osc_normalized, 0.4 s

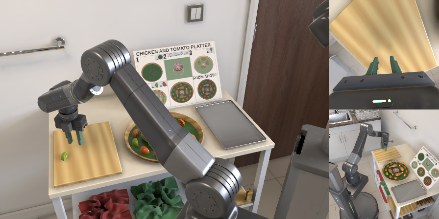R 680 -110 69, 0 -1 -100, -96 -29 0, 33. Base. Camera -109 560 866, 41 -72 -56, -87 -49 -1

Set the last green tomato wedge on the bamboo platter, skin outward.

[0.124, 0.269, -0.032, -0.001, 0.008, 0.109, 0.40, 0.000, 0.000, 0.000]
